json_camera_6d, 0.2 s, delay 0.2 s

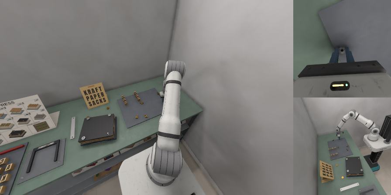R 186 36 1028, 0 70 71, -98 15 -14, 22. Base. Camera 1644, 0 -70 -71
{"arm": {"position": [0.186, 0.036, 1.028], "rotation": [0.206, 0.696, -0.688, -0.979, 0.148, -0.143], "gripper": 0.022}, "base": [0.000, 0.000, 0.000]}

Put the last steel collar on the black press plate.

{"arm": {"position": [0.150, 0.032, 0.983], "rotation": [0.206, 0.696, -0.688, -0.979, 0.148, -0.143], "gripper": 0.017}, "base": [0.000, 0.000, 0.000]}
